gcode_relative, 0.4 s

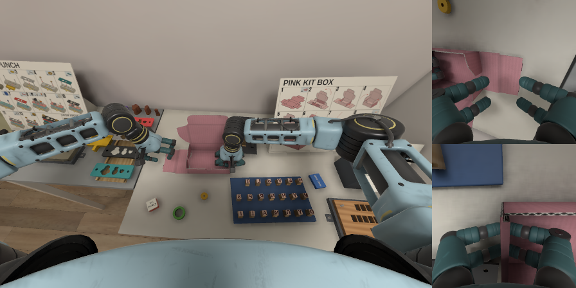R 410 -56 -8, 0 0 -100, 0 100 0, 0, tips 19 -8 106, 19 9 106, -19 8 106, -19 -8 106. L 406 196 65, 3 -28 -96, -1 96 -28, 40, tips 19 28 112, 19 -28 113, -19 -28 113, -19 27 112. Base. Head 0 56. Camera 123 1 567, 56 0 -83, 0 -100 0

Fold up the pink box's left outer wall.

T1 G91 G1 X0.0 Y0.0 Z0.0 A0.0 B0.0 C0.0 S0.0
T2 G91 G1 X15.4 Y8.0 Z-29.4 A-8.6 B-8.2 C9.1 S40.1
